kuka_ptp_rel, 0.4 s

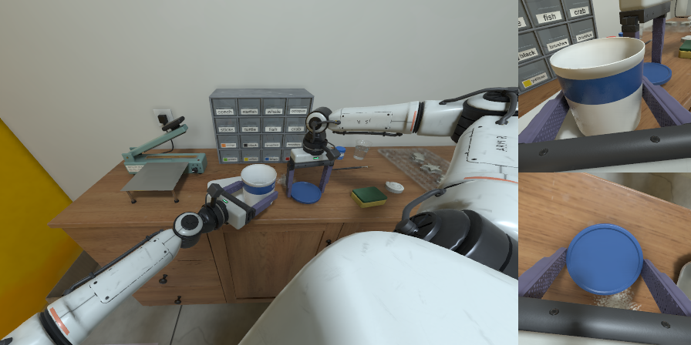R joints 22 104 -31 106 -80 78 -135, 336 -521 825, 0 0 -100, 59 81 0, 115. L joints 67 -12 -92 64 137 -9 111, 427 -380 870, 7 -98 -18, -100 -7 0, 101. Torso joints 255. Camera 131 -64 1240, 56 -59 -58, -72 -69 0

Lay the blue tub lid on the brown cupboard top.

R: PTP_REL {A1 -0.65, A2 -0.64, A3 -0.91, A4 0.19, A5 -1.22, A6 -1.56, A7 0.46}
R: GRIP(127.9)
L: PTP_REL {A1 -0.05, A2 -0.04, A3 0.06, A4 -0.12, A5 -0.01, A6 -0.09, A7 -0.05}
L: GRIP(88.0)
